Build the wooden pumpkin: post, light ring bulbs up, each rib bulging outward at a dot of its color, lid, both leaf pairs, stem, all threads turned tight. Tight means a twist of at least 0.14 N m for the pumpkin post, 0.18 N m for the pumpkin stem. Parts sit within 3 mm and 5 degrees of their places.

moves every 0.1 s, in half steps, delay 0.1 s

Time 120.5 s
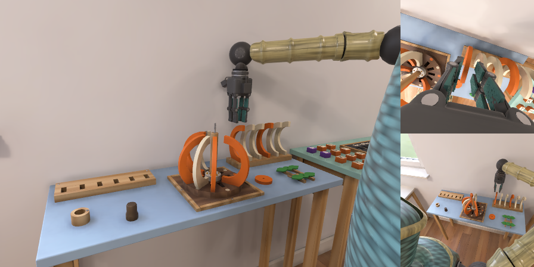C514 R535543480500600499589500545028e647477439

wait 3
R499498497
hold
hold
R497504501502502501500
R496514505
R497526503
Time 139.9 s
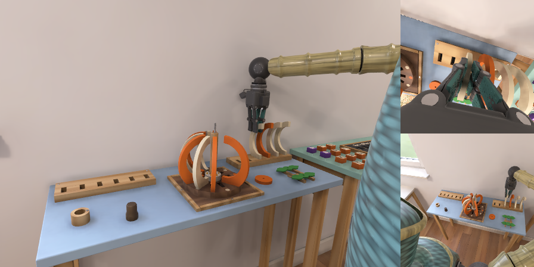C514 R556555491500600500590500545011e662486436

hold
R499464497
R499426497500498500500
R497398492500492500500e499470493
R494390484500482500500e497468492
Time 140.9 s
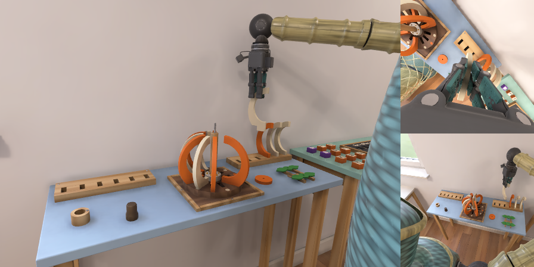C514 R551518477500600500547500588012e661475433

R463446408498398499500e485482500
R462452405498398499500e482482501
R459456402498398499500e477482503
R458462399498398499500e472484505
R458468399498398499500e467484506
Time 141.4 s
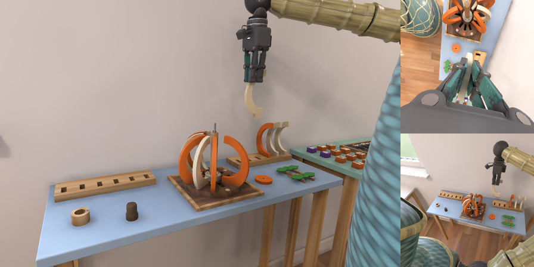C514 R541503451500600501453499589012e657469433

R457474397498398499500e465484507
R455482396498398499500e459486509
R453492395496398500500e454490511
R453502397496400500500e449494513
R455520402497406501500e447504517
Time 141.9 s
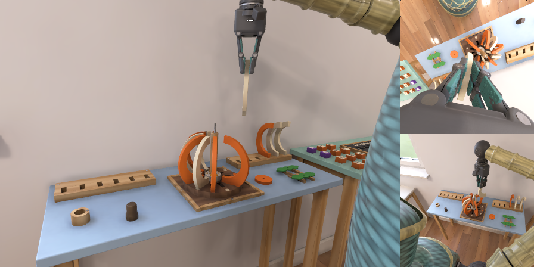C514 R529498423500600502401499511012e646465435

R458540415497418501500e448514519
R470566444497442501500e464526519
R479588473497466501500e479538519
R487606494e491548520
R493614506500496500500e497550518
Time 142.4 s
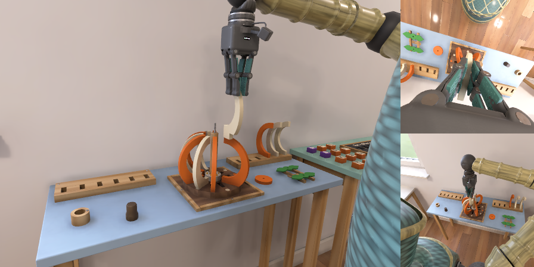C514 R520514407499600501410499456012e635470440

R494618508e501550518
R494614508e497552516
R495594507e494544513
R496570505
R497536501
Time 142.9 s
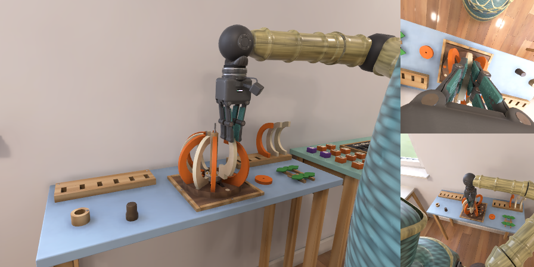C514 R519544410499600501410500456012e633483444

hold
R500498500
hold
hold
hold
R498502499
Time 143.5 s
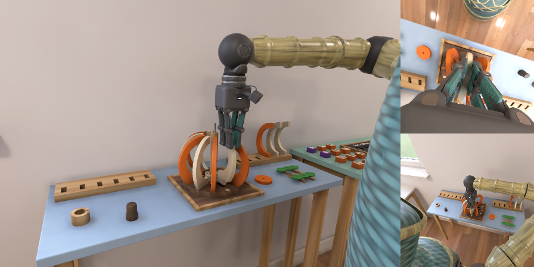C514 R519546410499600501410499456012e633485445

R496504500
R494506499
R496508498
R498510499
R500510500
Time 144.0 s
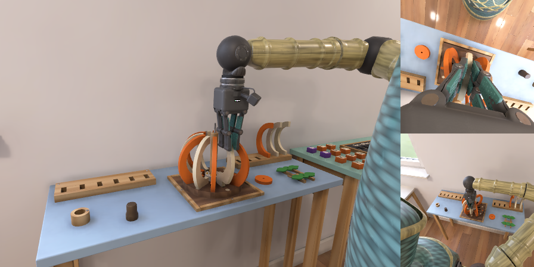C514 R518548410499600501410500456012e632485445

R500512500499500502500
R500512500
R498510499
R498510499
R498510499
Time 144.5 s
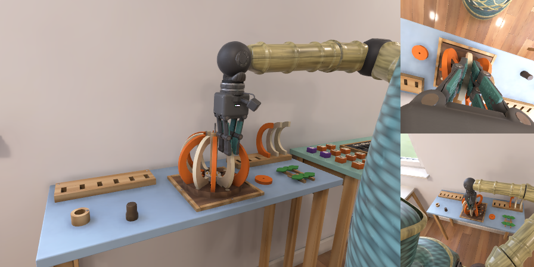C514 R518551410499600501410499456012e632486445

hold
hold
hold
R501500498500500500510
R501500498500500500507
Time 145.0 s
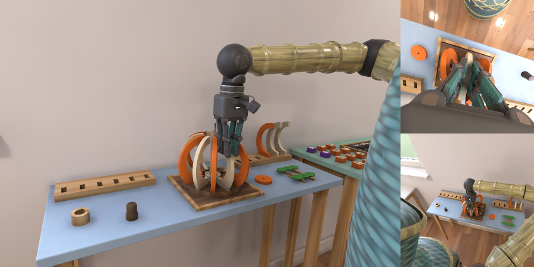C514 R518552410498600501410499456012e632487445

hold
hold
R498482499e500500500
R498448499e502484496
R500416500500502500500e504466491
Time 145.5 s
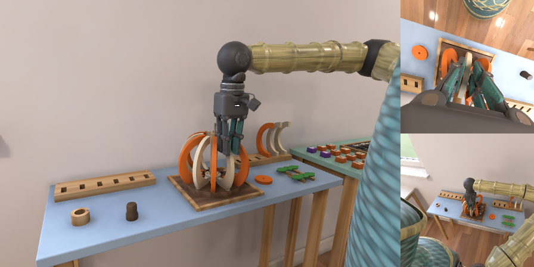C514 R518550410498600501410499456019e632487445

R500390500500504500500e504452486
R504384511501518498500e509448484
R517388531501546498500e524450480
R531404555501572498500e540460478
R545430578500592500500e558474477
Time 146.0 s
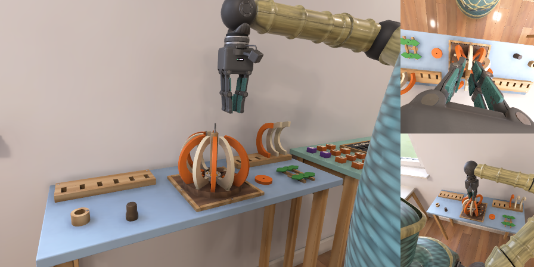C514 R521520415499600501402499479019e636475441

R553458595500602500500e561488478
R557478601501604498500e560500482
R558494603501604498509e555508484
R557508605503604499500e552512485
R557518605503604499500e547516487
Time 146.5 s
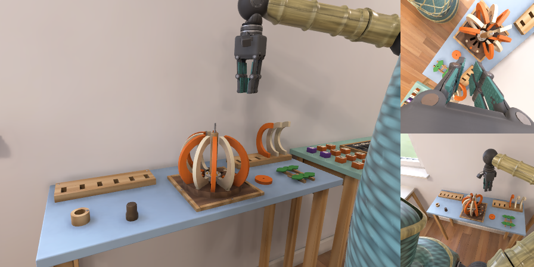C514 R536512442500600500428500570026e652472436

R558526603503604499500e541518489
R558532603501604498500e536520492
R555538600503604499500e529520493
R553544599503604499500e524520495
R554548597503604499500e520524498
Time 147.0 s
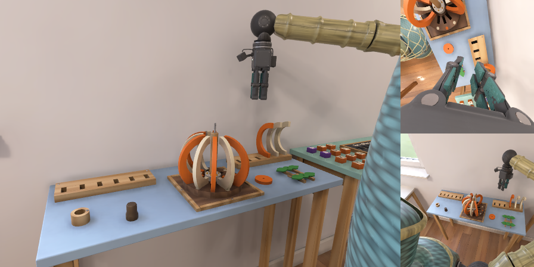C514 R552520470500600499520501598028e663478433

R551556594503602499500e518524499
R548568590503594499500e513520499
R541572576503576499500e507524503
R528566551503546499500
R515550526503522499500
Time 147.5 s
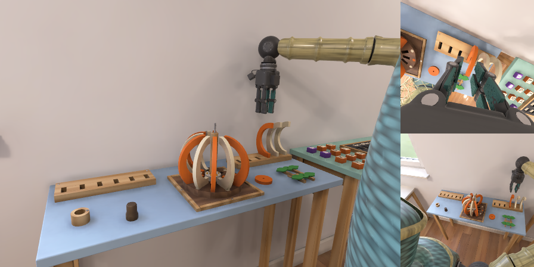C514 R565537494500600499586501550028e668484433

R503526508
hold
hold
hold
R501520498500502500500
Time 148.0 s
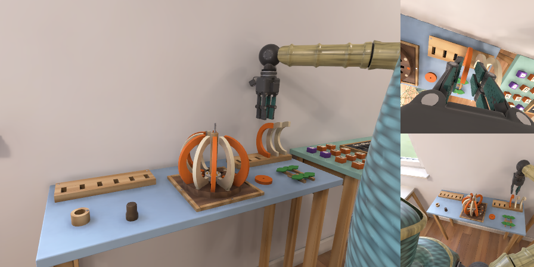C514 R567542496500600500589500545028e668486433

R501542498
R500552500
R500548500
R499534497e503520503
R499518497e504514502
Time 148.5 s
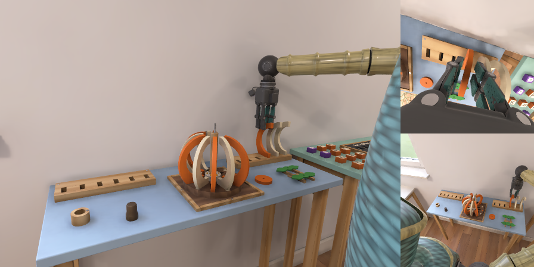C514 R567553496500600500589500545028e668488434

R500508500
hold
hold
R499500497500500500472
hold
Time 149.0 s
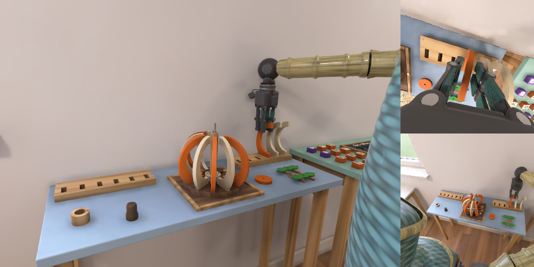C514 R567555496500600500589500545027e669490434

hold
R500498500
hold
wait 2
R499464497
R499428497
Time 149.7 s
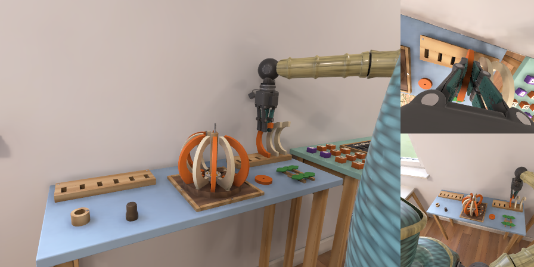C514 R567554496500600499589500545011e669490434

R496410494500502500500
R490410487500508500500e495474496
R478420465501526498500e493476497
R461434438501544498500e488470497
R447448416501558498500e486470498
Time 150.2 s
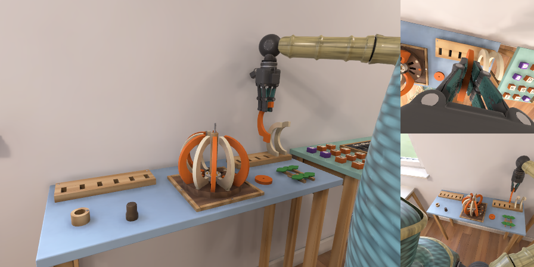C514 R564532491500600500595500531011e668483433

R438462406498566499500
R437478403497570501500
R437490403497570501500e473470502
R436500401500570500500e472474503
R436510401500570500500e465472505
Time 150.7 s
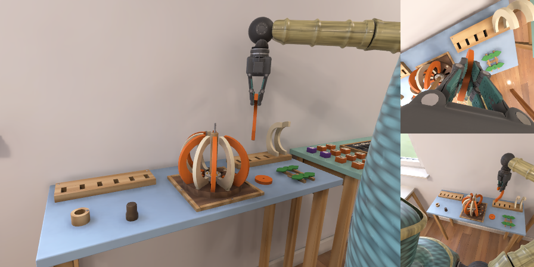C514 R547524465499600500595501469011e663474432

R436524405499570502500e463472506
R439540409499572502500e457476508
R445562420499568502500e454486511
R451578436499560502500e460496513
R467576460499540502500e468506514
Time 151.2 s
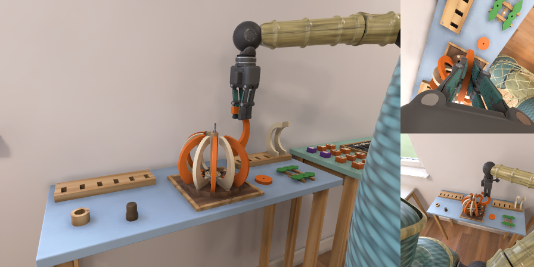C514 R531535441499600501556501417011e652467434

R484564482499520502500e482514512
R494538493
hold
hold
R499500497
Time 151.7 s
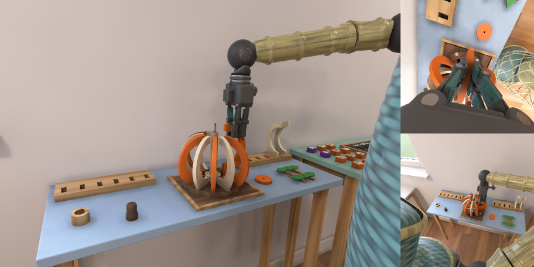C514 R527546437498600500544501410011e646469436

R497504497
R497508497
R497510497
R498510499
R500510500
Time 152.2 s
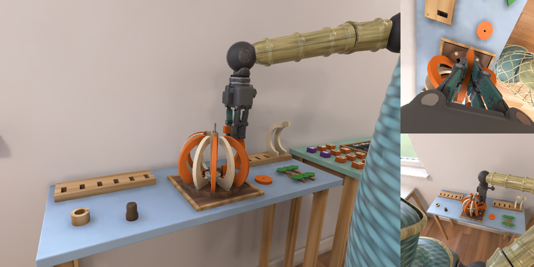C514 R527548436498600500544501410011e646469437

R500510500
R498512499
R498512499
R498510499
R498510499499500502500
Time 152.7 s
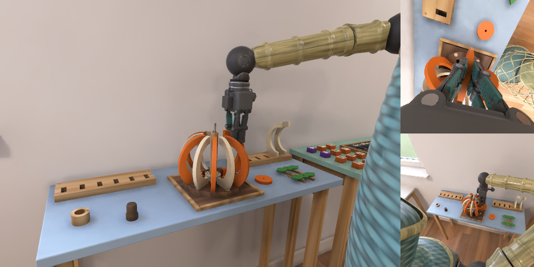C514 R527551437498600500544501410011e645469437

R499510497
hold
hold
R498498499500500500510
R498498499500500500507
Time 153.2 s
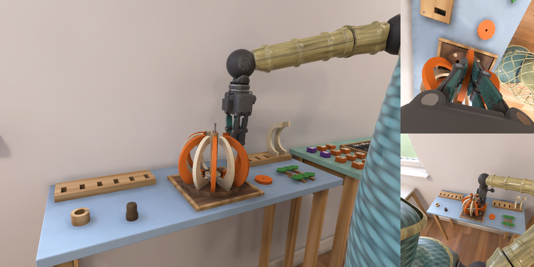C514 R527553436498600500544501410011e645470437

hold
hold
R500498500
R500474500e510498498
R500438500e510484491
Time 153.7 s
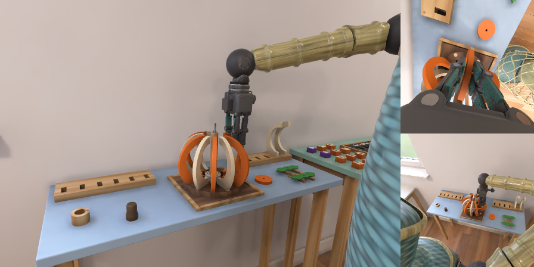C514 R527552436498600500544501410019e645470437

R505406504500492500500e513472484
R509388510500480500500e519470482
R524394530498464499500e529484484
R544410556498448499500e539500486
R558442577498440499500e546518489
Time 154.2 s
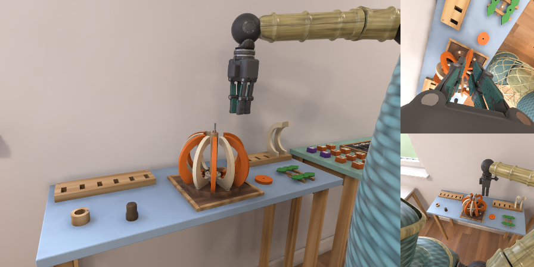C514 R531526442498600500562501421019e650465434

R568468590501438498509e549530493
R573492594501436498500e547540496
R575508595501436498500e543540497
R574522597501436498500e538540497
R573530594501436498500e534540497
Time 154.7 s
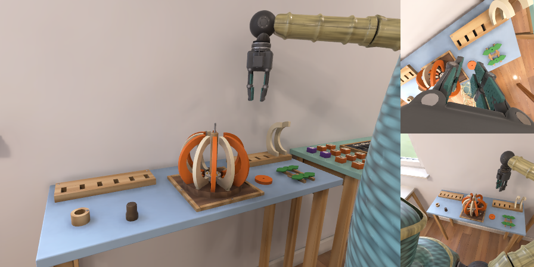C514 R550521467499600499595501470028e663473432

R571538593501436498500e532538496
R570544591503436499500e527538498
R569552588502438501500
R566560585502442501500
R553560570503456499500
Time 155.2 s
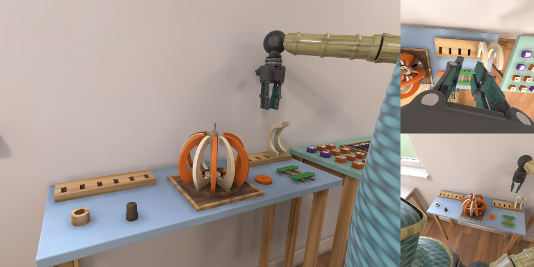C514 R570532492499600499596501529028e672483431

R536554548503474499500
R521536527503488499500
R507516509
R500504500
hold
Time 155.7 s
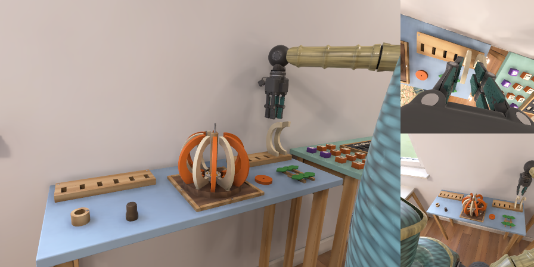C514 R577542502500600500589501545028e674488431

hold
R501514498e501512503
R501534498500502500500
R500548500
R498548499
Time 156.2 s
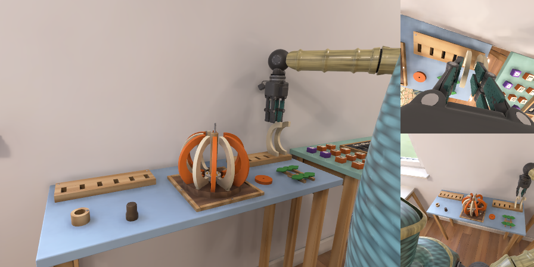C514 R578547501500600500590500545028e674490431

R499536497
R499522497
R498510499
hold
hold
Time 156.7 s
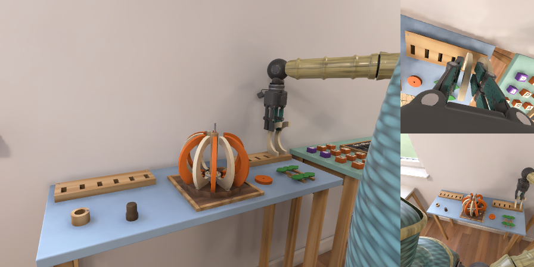C514 R577555501500600500590500545028e674492432

R501498498500500500472
hold
hold
hold
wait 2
R498464499
